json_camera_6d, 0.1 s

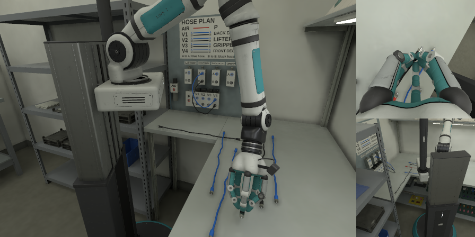R 187 248 560, -20 97 -14, -77 -6 64, 11, tips 0 -13 147, 13 -4 147, 7 10 147, -8 12 147, -14 -5 148. Base. Camera 530, -2 -93 -37
{"arm": {"position": [0.187, 0.248, 0.560], "rotation": [-0.613, -0.230, -0.756, -0.765, -0.065, 0.640], "gripper": 0.011, "thumb": [0.000, -0.013, 0.147], "index": [0.013, -0.004, 0.147], "middle": [0.007, 0.010, 0.147], "ring": [-0.008, 0.012, 0.147], "little": [-0.014, -0.005, 0.148]}, "base": [0.000, 0.000, 0.000]}

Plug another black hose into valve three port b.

{"arm": {"position": [0.187, 0.248, 0.560], "rotation": [-0.614, -0.230, -0.755, -0.765, -0.065, 0.641], "gripper": 0.008, "thumb": [0.000, -0.013, 0.147], "index": [0.012, -0.004, 0.147], "middle": [0.008, 0.010, 0.146], "ring": [-0.008, 0.008, 0.146], "little": [-0.011, -0.002, 0.146]}, "base": [0.000, 0.000, 0.000]}
